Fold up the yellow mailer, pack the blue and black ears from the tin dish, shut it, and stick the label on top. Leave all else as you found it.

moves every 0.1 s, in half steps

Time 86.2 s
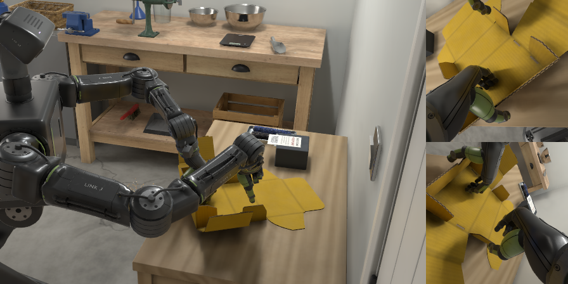C528 R532690539528596500482505598017t515524624i515570626m506544574r490541566l478539559e472654466 L491708560466593487407465489070t515498624i520412625m503414625r487416622l474417611e447645630

hold
hold
hold
R508526501t500503500i500496499 L488522498498502514500
R516554500t501511498i501488497m500500498r500500498l501500498 L488520498497502521500
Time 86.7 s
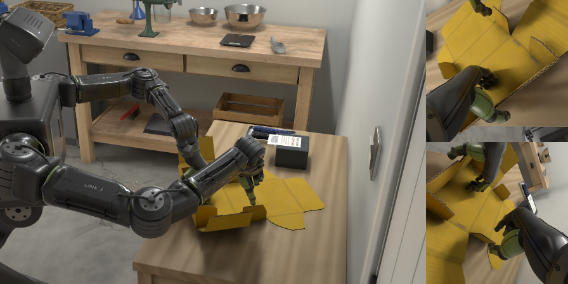C528 R533693539528596500482505598016t515525624i515568625m506544574r490541566l478539559e472655466 L491708560464593487408463489070t515498624i520412625m503414625r487416622l474417611e447645630

R516562500t500504499i500495499m500499500r500499500l501500500 L490520497495502523500
R514548498500502498500t500510498i501490498m500500498r500500498l500500498 L490520497495502523500
R508526499t499495502i499505502m500500501r500500501l500500501
R502508500
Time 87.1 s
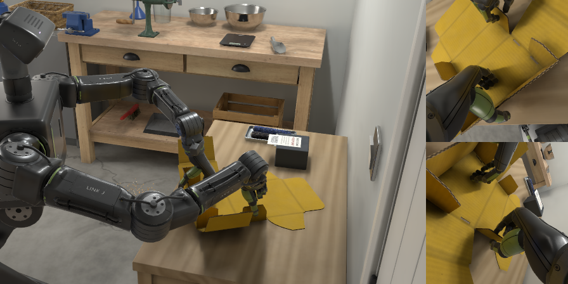C528 R535702539528596500483505598008t515530624i516563625m506543573r490540565l479539559e472660469 L492707560458590485410457490070t515498624i520412625m504414625r487416622l474417611e448645629

Rm500500502
Rt500498500
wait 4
R498498498
hold
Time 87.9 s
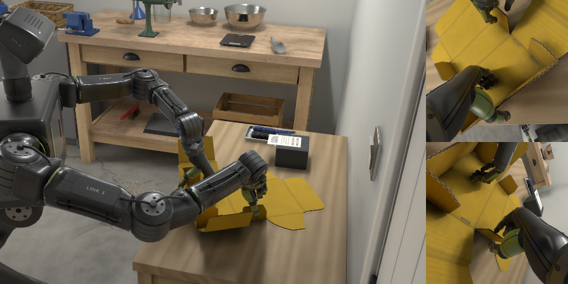C528 R535702539528596500483505598014t515527624i515566626m506543574r490540566l479539559e472660468 L492707560458590485410457490070t515498624i520412625m504414625r487416622l474417611e448645629

R498498500
hold
Rt500506500i500494500
hold
Ri500493500
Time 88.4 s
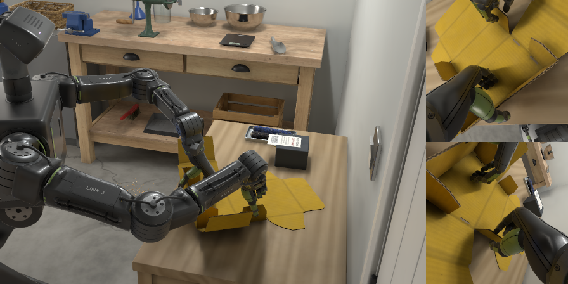C528 R535702539528596500483505598006t515531624i515562626m506543574r490540566l479539559e472660468 L492707560458590485410457490070t515498624i520412625m504414625r487416622l474417611e448645629

Rt500504500i501493500
Rt500504500i501493500
Rt500504500i501493500
Rt500505500i501494499
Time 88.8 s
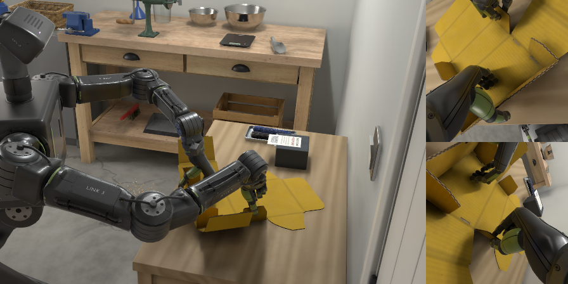C528 R535702539528596500483505598000t515536624i516554626m506543574r490540566l479539559e472660468 L492707560458590485410457490070t515498624i520412625m504414625r487416622l474417611e448645629

Rt500505500
Rt500501499
Rt501510496i502488496m500500498r500500499l500500499
Rt502519492i504479491m500500497r500500497l500500497
Rt503525489i505474487m500500497l501500497
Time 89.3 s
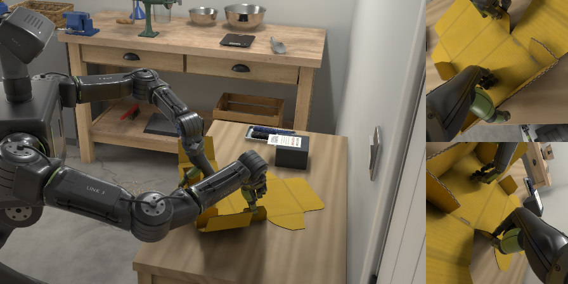C528 R535702539528596500483505598000t515538624i517551626m506543573r490540565l479539558e472660469 L492707560458590485410457490070t515498624i520412625m504414625r487416622l474417611e448645629

Rm500500497r500500497
Rm500500497r500500497l501501498
R494494499500500498500m500500497l500500498
R482490499499498492500m500500497r500500497l500500498
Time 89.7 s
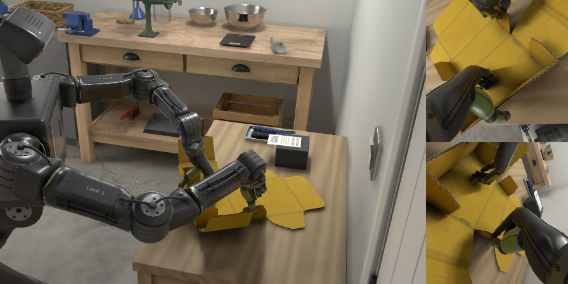C528 R534702540530596500483505598000t515538624i517551625m506543568r490540561l479540555e472660468 L492707560458590485410457490070t515498624i520412625m504414625r487416622l474417611e448645629

R473488498498498486500m500500497r500500497l500500498
R471490494498500484500
R469492494498500484500m500500497r500501498l500501498
R467496495498498484500e488498461
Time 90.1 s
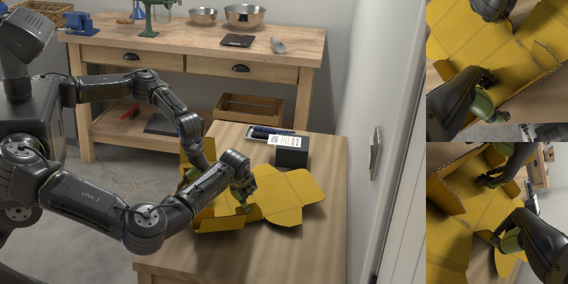C528 R529700538541591498484509598000t515539624i517551625m506544565r490541558l479540552e469661460 L491707559458589485411456491068t515499624i521415625m504416625r487416622l474417611e448645629

R465498495498498486500
R463500493498498486500m500501498r499501499l500501499
R463504493498498484500
R461510494496496484500
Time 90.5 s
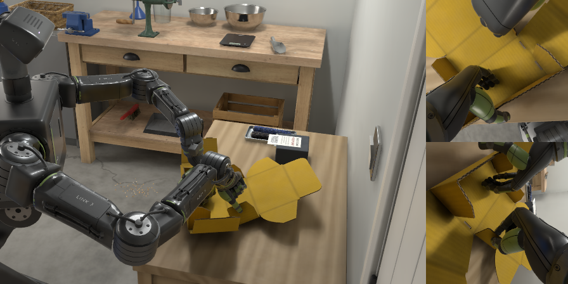C528 R523699537552585498484512598000t514539623i517551625m506544563r490542557l478541551e466661452 L491708559457589485411456492067t514499624i521417625m504417624r487416622l474417611e448645629

R461518494496496486500i505474487m500501500r500501499
R460526492496498488500
R464532491494498489500t506522491r500501499
R470536490495498491500
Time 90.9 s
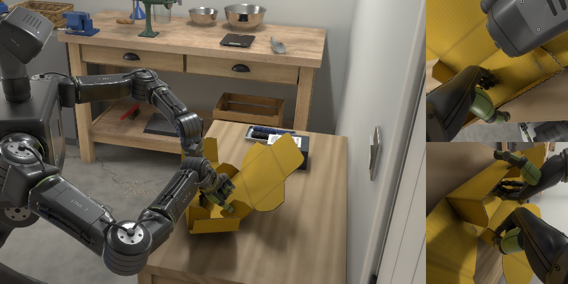C528 R517700536563578498484516597000t512540623i516552626m506545563r490542556l478542551e463663447 L490708559457589485411456492068t515499624i521417625m504416624r487416622l474417611e448646629

R476538491495498493500
R482540490497496490500
R489536494499496492500
hold
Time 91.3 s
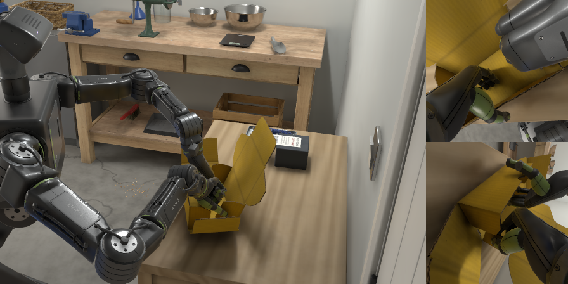C528 R513703535569572500483516597000t514539623i517551625m506545563r490543556l478542551e460666443 L490707559457589485411456491068t515499624i521416625m504416624r487416622l474417611e448646629

R503526493496500503500
hold
hold
hold
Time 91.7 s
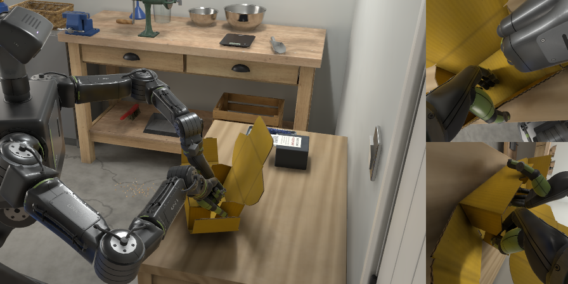C528 R513703535570572500483516597000t514539624i517551625m506545563r490543556l478542551e459666443 L490707559457589485411455491068t515499624i521416625m504416624r487416622l474417611e448646629

R499522490497508505500
R492520485497514505500
R488518484499516504500
R486514486498516502500t504524490i505476488
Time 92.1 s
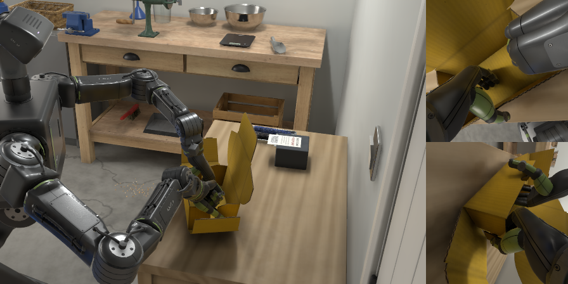C528 R511704533569572494492516598000t514538624i517550625m506545563r490543556l478542551e458667442 L491708559457589485411455491067t515499624i521417625m504416624r487416622l474417611e448646629

R482514488
R477516493
hold
R490508497
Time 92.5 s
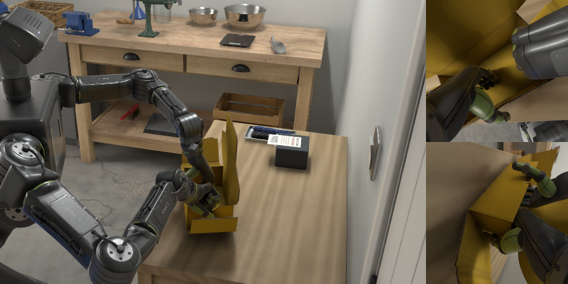C528 R509706532569572492494516598000t514538624i517551625m506545563r490543556l478542551e457669441 L490708559457589485411455492067t514499624i521417625m504417624r488416622l474417611e448646629

hold
hold
R494508499499502492500
R494510499499502480500
R493512497500500474500
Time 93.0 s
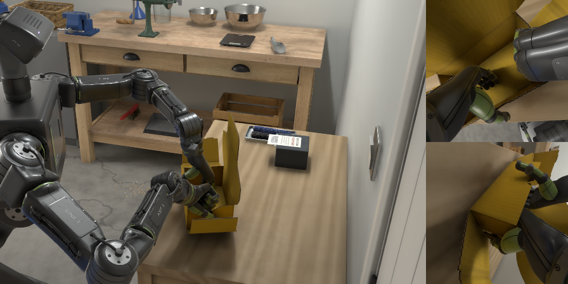C528 R509705532576565492497516599000t514538624i517551625m506546563r490543556l478542551e456671440 L490708559457589485411455492067t514499624i521417625m504417624r488416622l474417611e448646629

R493514497502500475500
R493514497500500486500
R492518497497500492500
hold
hold
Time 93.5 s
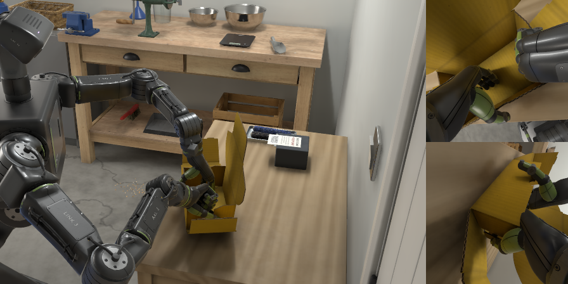C528 R509705532579560493498514599000t514538624i517550625m506546563r490543556l478542551e454673439 L490708559457589485411456492068t514499624i521417625m504416624r488416622l474417611e448646629

hold
R492522497496500501500
R490526497495500507500
R490526497495500505500
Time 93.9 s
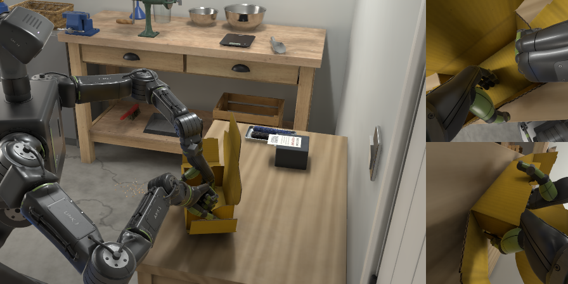C528 R509705532576564493497515599000t514538624i517550625m506546563r490543556l478542551e454672439 L490708559457589485411456492068t514499624i521417625m504416624r488416622l474417611e448646629

hold
hold
hold
L495496505
L493468505
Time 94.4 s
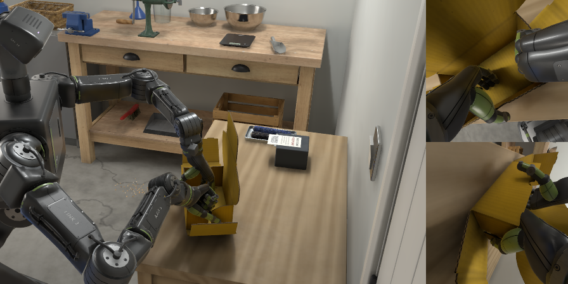C528 R509706532576565493496515599000t514538624i517550625m506546563r490543556l478542551e454672439 L490707559456589485411455492069t515499624i521415626m504414625r487416622l474417611e448645629

L490430501
L484402498t500498500m500499500r500494500l499493498
L482392499e497442505
L484400500l499493498e498444498
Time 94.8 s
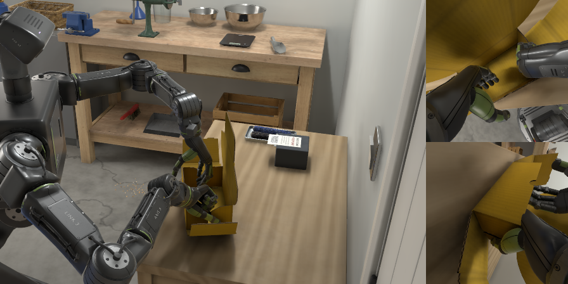C528 R508706532576564493496515599000t513538624i517550625m506546563r490543556l478542551e454672439 L487689559454588485412453491070t515496624i521411625m504411625r487412622l473414610e447637630

L490436499500500502500l499494498
L494478501
hold
hold
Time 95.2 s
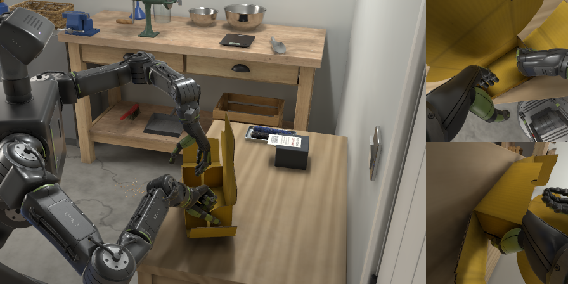C528 R508706532577563494496515599000t513538624i517550625m506546563r490543556l478542551e454672439 L486681559454587485413452491070t515496624i521411625m504411625r487410622l473411609e447632630

L498500500
hold
R496516499496502501500
L498500502
hold
L498500502
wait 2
L501486524498522488500t500487500i500512500m500512500r500512500l500510500
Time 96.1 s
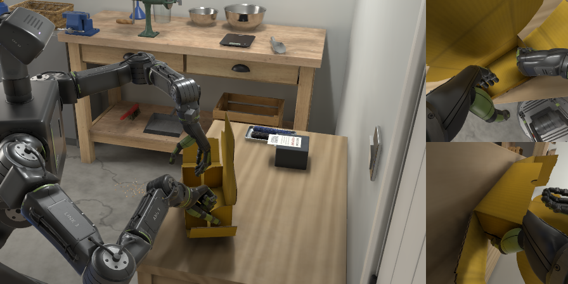C528 R508706532577563494496515599000t513538624i517550625m506546563r490543556l478542551e454672439 L486682559454587485413452491070t515496624i521411625m504411625r487410622l473411609e447632630

L505472546496546474500
L504466558493556469500t500498500i500502500m500503500r500505500l500504499
L504468558494558471500t500488499i500504499m500502499r500504500l500501499
L504470558496558470500t500497500i500503500m500503500
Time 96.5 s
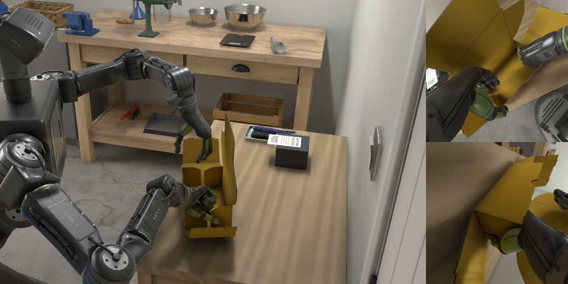C528 R508706532577563494496515599000t513538624i517550625m506546563r490543556l478542551e454672439 L488676570469595496408471527051t515486624i521420625m504419625r487420622l473419609e439633642

L504468558496556470500t501488498i500508499m500505499r500503500l500502500e449508554
L502468558496556470500t500502500i500501500m500502500e445508553
L504468558494558471500
L504472558494558471500t499505501
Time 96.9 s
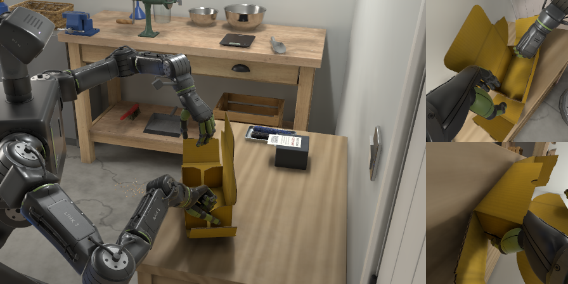C528 R508706532577563494496515599000t513538624i517550625m506546563r490543556l478542551e454672439 L490669583490600501423492564042t515480624i521424625m504424625r487423622l473421609e428636653

L505470560495558468500
L503472560495558468500
L503474560494556471500
L500488571488550475500
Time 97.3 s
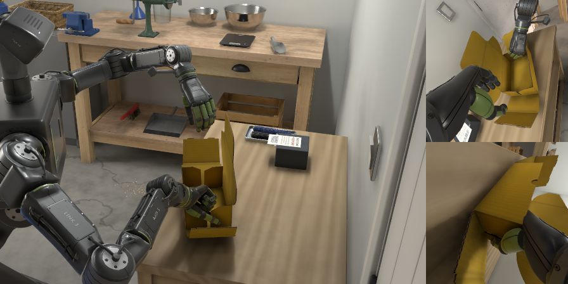C528 R508706532577563494496515599000t513538624i517550625m506546563r490543556l478542551e454672439 L492664595513599495456510589044t515483624i521424625m504423625r487423622l473421609e419641660

L496504581483544482500
L488530595475532492500
L482552600467524499500e458534516
L480568598462520504500e473536508
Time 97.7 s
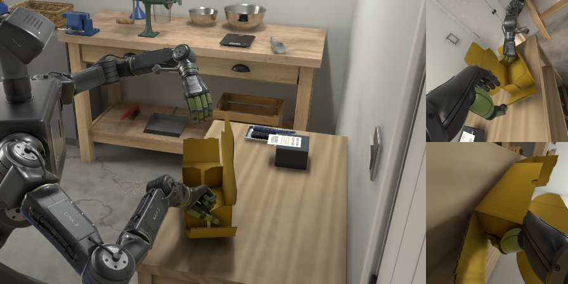C528 R508706532577563494496515599000t513538624i517550625m506546563r490543556l478542551e454672439 L491669614517595473480530593044t515483624i521424625m504423625r487423622l473421609e411648663

L484576583460520506500e501544494
R497516496 L493594535460520506500
L501600490464518505500
L502566475478512503500
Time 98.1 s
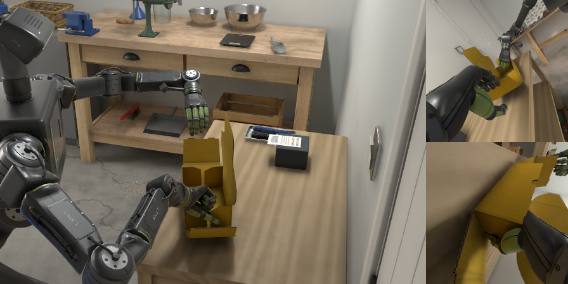C528 R508706532577563494496515599000t513538624i517550625m506546563r490543556l478542551e454672439 L488688623508583445490555583044t515483624i521424625m504423625r487423622l473421609e413660660

hold
L499500496
hold
L499498494
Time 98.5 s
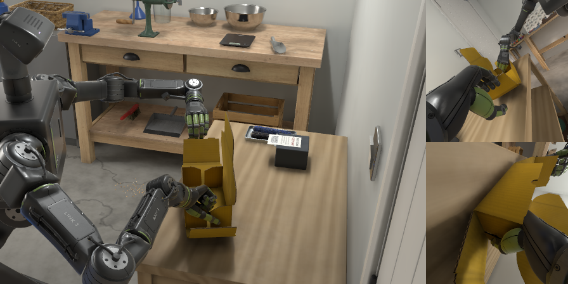C528 R508706532578563493496515599000t513538624i517550625m506546563r490543556l478542551e454672439 L489691621506582443492558581044t515483624i521424625m504423625r487423622l473421609e415662658

L502502475
L506502455
L508490442
L506476443
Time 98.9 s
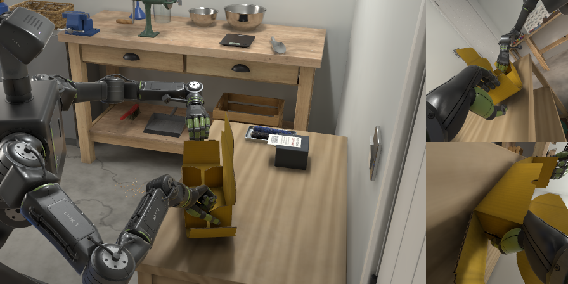C528 R508706532578563494496515599000t513538624i517550625m506546563r490543556l478542551e454672439 L490690613506582443492558581044t515483624i521424625m504423625r487423622l473421609e415663658

L506470445e506492499
L506472445e508490499
L505478441
L503484441m500501501
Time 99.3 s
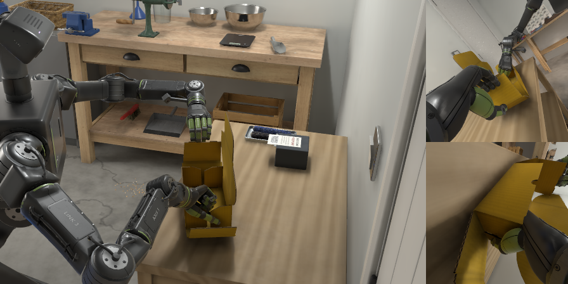C528 R508706532578563494496515599000t513538624i517550625m506546563r490543556l478542551e454672439 L491685601506582443492558581044t515483624i521424625m504423625r487423622l473421609e417662657

L505490441
L505496441
L506504445
L507510449m500500499e516506488
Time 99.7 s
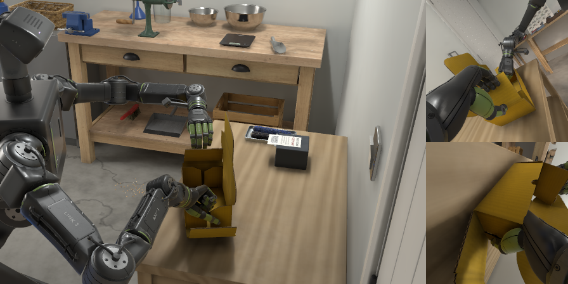C528 R508706532578563494496515599000t513538624i517550625m506546563r490543556l478542551e454672439 L492684589506582443492558581044t515483624i521424625m504424626r487423622l473421609e419664655

L514520456498500500500e522508483
L519528467
L515532476502502502500m500499500
L504530483508502503500
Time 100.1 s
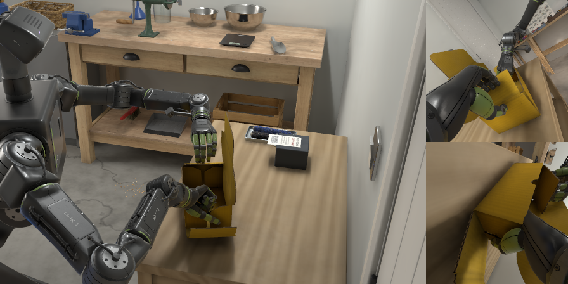C528 R508706532578563494496515599000t513538624i517550625m506546563r490543556l478542551e454672439 L495690581505582442492558581044t515483624i521423625m504424625r487423622l473421609e424666651

L496530486519502505500
L494530489527502506500
L494530489531502508500
L493528493533502507500
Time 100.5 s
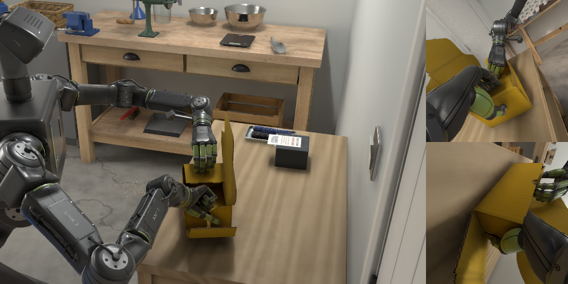C528 R508706532578563494496515599000t513538624i517550625m506546563r490543556l478542551e454672439 L494697580500590457491543590045t515483624i521423625m504422625r487423622l473421609e427663650

L493526493533500505500m500502500
L493526491533500505500
L495524493533500505500m500502500e521470491
L495520495531500504500m500501501
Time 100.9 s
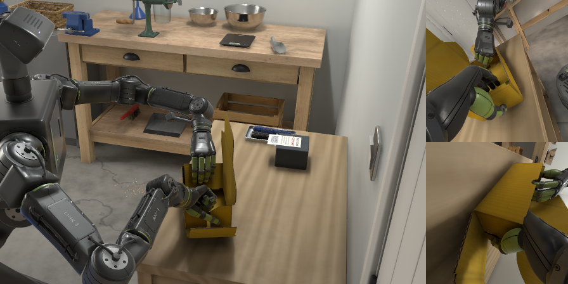C528 R508706532578563494496515599000t513538624i517550625m506546563r490543556l478542551e454672439 L493703579496598480490519598044t515483624i521423625m504424625r487423622l473421609e431658648

L498512498520500501500m500501501
hold
hold
hold
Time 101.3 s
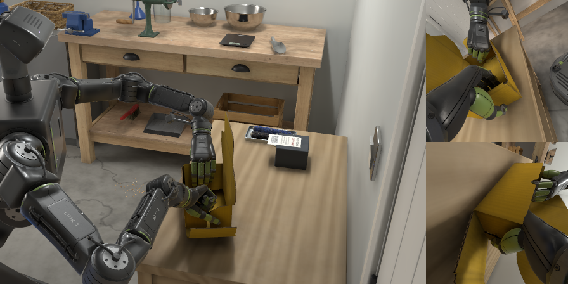C528 R508706532578563494496515599000t513538624i517550625m506546563r490543556l478542551e454672439 L493705579496599489490510599044t515483624i521423625m504424626r487423622l473421609e432656647

L498502500506500499500t500495500i500504500r500505500l500505500
L498506502512500500500m500501499
L501506504514500502500i500501500r500505500l500505500
L501506504514500502500t500496500i500498500r500501500l500505500
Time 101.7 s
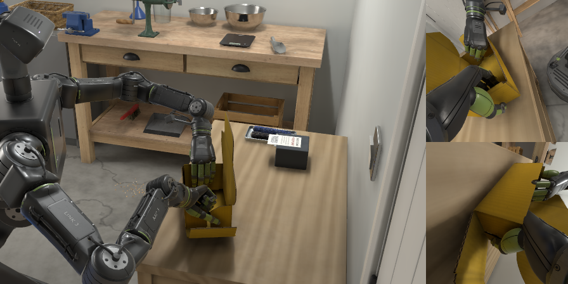C528 R508706532578563494496515599000t513538624i517550625m506546563r490543556l478542551e454672439 L493706580495600496490504599038t515478624i521426625m504424625r487427622l473426609e434655646

L499508504516500502500l500505500
L499508504516500502500t500497500l500505500
L499508506514498502500t500496500r500501500l500505500
L497510508514498502500m500500501l500505500
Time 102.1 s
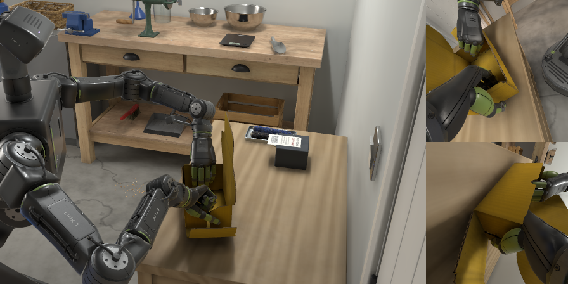C528 R508706532578563494496515599000t513538624i517550625m506546563r490543556l478542551e454672439 L493707581495600507490493599036t515475624i521423625m504424625r487426622l472432609e436653645

L497512507516500502500t500497500l500499500
L497512507516500502500t500497500l500499500
L499508506510500503500t500497500
Lt500497500m500500499r500501500
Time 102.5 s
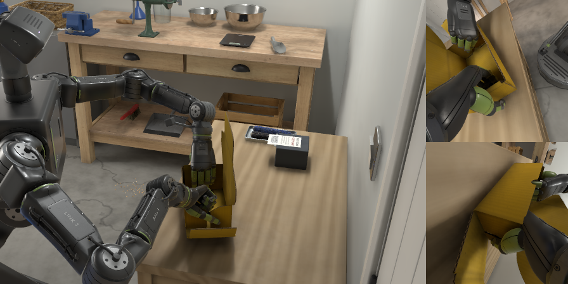C528 R508706532577563494496515599000t513538624i517550625m506546563r490543556l478542551e454672439 L493708581494598516491483598033t515471624i521423625m504423626r487426622l473431609e438651643

Lt500497500
L499502504500498500500t500497500
L497502507492498499500
L497502507482500499500t500498499i500502500m500501500l500495500
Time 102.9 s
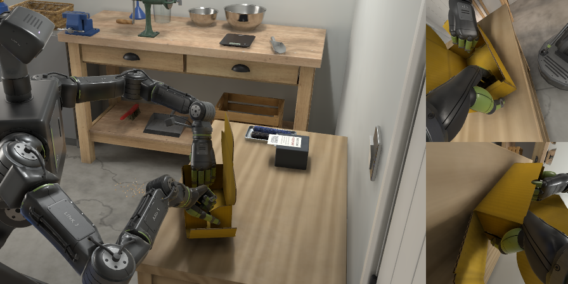C528 R508706532577563494496515599000t513538624i517550625m506546563r490543556l478542551e454672439 L493709582494599512490487599029t515467624i521423625m504423625r487425622l472430609e437652643

L497502508478500499500t501486495i500509499m500505499r500503499
L499500506476498500500t503472487i499517497m500509498r500505499
L499500506475498498500t505467482i499522495m500511497r501506499l500499500e478516517
L499498504477500497500t504471484r501506499l500502500
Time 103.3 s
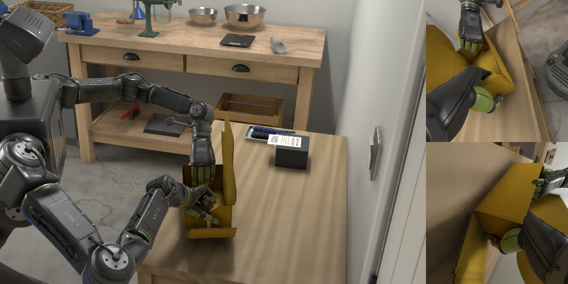C528 R508706532578563493496515599000t513538624i517550625m506546563r490543556l478542551e454672439 L493710583495600496490504599013t516457620i521430625m504429624r488428621l473426609e433656647

L500494498486500498500t504472485i500520494m500510498r501507499
Lt504475487i500519494r500507499l500502500
L499494492i499520494m501509498l500502500
Lt504474486i499518494r500506498l500502500
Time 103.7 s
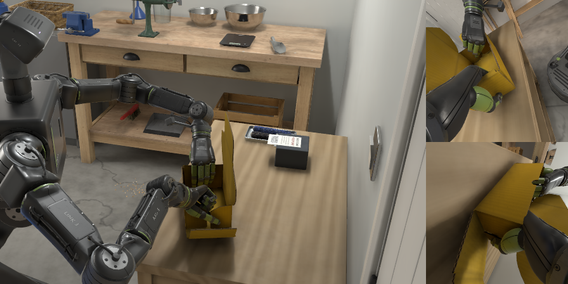C528 R508706532578563494496515599000t513538624i517550625m506546563r490543556l478542551e453672438 L493710583495600492490508599008t516455620i521433625m504432624r488432621l473429609e431657648

Lr500506498l500502500
Ll500502500
L501494490510500501500l500502500
L500496488522500501500
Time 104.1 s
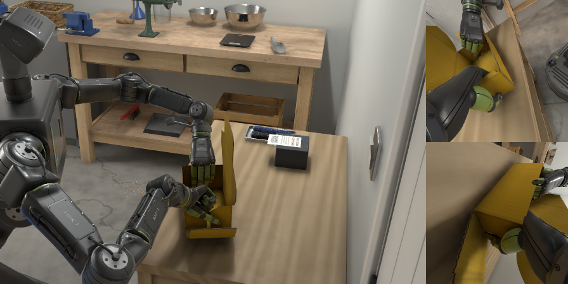C528 R508706532578563494496515599000t513538624i517550625m506546563r490543556l478542551e453672438 L493710583495600497490502599008t516455620i521433625m505432624r487432621l473431609e432656648

L500496486529500502500
L500496486529500502500l500499500
L500496486529500504500m500505498
L500498488529500502500
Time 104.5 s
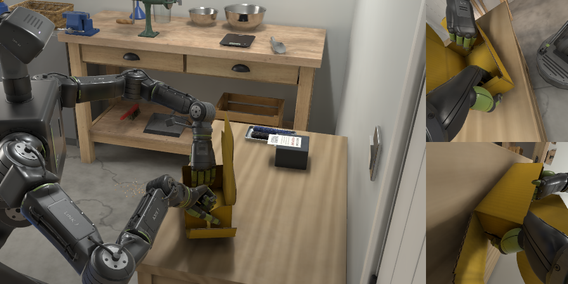C528 R508706532578563494496515599000t513538624i517550625m506546563r490543556l478542551e454672439 L493710583493598518490481598007t516456621i521435624m505434623r487434620l473431609e437651644

L501498490518500501500t504471484i500517494m500507498l500502500
L501498490504500499500r500503500
L499498494488500500500t504470483
L497498496477500497500l500502500
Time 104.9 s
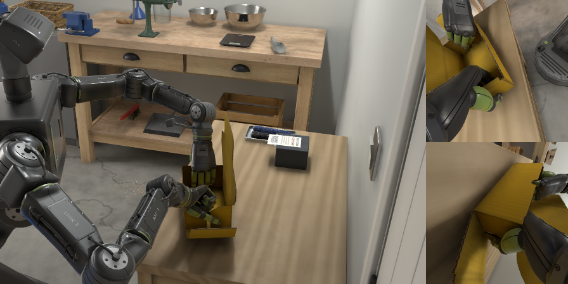C528 R508706532578563494496515599000t513538624i517550625m506546563r490543556l478542551e454672439 L493710583493598518490481598005t516455621i522436624m505435624r487435621l473433609e438651642

L497498496471500496500r500504499
L497498496469500496500l500502500e477522520
L499498496469500496500
L499498494471502496500r501505499
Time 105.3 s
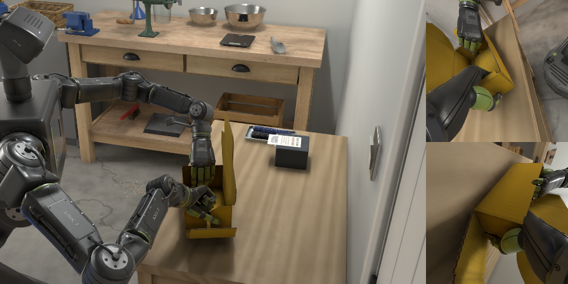C528 R508706532578563494496515599000t513538624i517550625m506546563r490543556l478542551e453672439 L493710584495600497490502599004t516454621i522436624m505435624r487435621l473434609e433655647

L499496494479500497500t504472484
Lt504473484
L501496490r500506498
hold
L501496490498500502500t503476486i498514495m500505498
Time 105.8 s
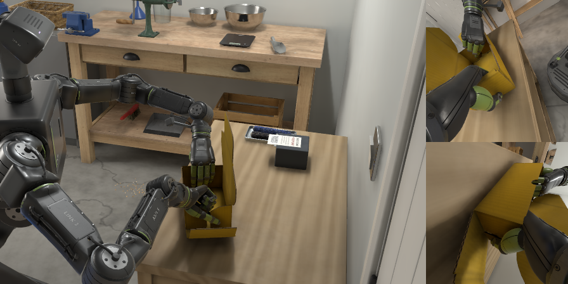C528 R508706532578563494496515599000t513538624i517550625m506546563r490543556l478542551e453672438 L492710584496600492490508599004t516454621i522436624m505435624r487435621l473434609e431658648

L501492490496502513500t502483492i498510497m500502499r501504499
L501488490494502525500t501488495i499507498m500501500
L501490492492502531500t501491497i500505499m500499500r501503499l500499500
L499492492491502534500t501493497i500503499r500501500
